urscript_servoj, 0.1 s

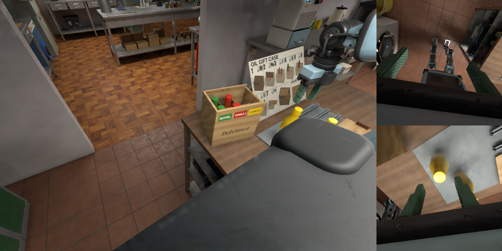R joints 26 114 -35 88 -66 75 1, 283 -673 1094, -1 -1 -100, -28 -96 1, 55. L joints 137 22 -85 76 -59 115 -118, 414 122 1383, 0 0 -100, 0 -100 0, 110. Torso joints 508. Base. Head -33 44. Camera 94 -45 1437, 60 -39 -69, -54 -84 0
servoj([0.4478, 1.9887, -0.6102, 1.5349, -1.1530, 1.3060, 0.0088]) # right
rq_move(128) # right
servoj([2.3958, 0.3876, -1.4839, 1.3226, -1.0231, 2.0110, -2.0529]) # left
rq_move(0) # left
set_torso([0.508])
set_base([0.000, 0.000, 0.0000])
set_head([-0.5753, 0.7684])

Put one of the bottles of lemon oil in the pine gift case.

servoj([0.4528, 1.9829, -0.6382, 1.5486, -1.1593, 1.2779, 0.0136]) # right
rq_move(149) # right
servoj([2.3957, 0.3866, -1.4841, 1.3223, -1.0229, 2.0110, -2.0525]) # left
set_head([-0.5725, 0.7665])
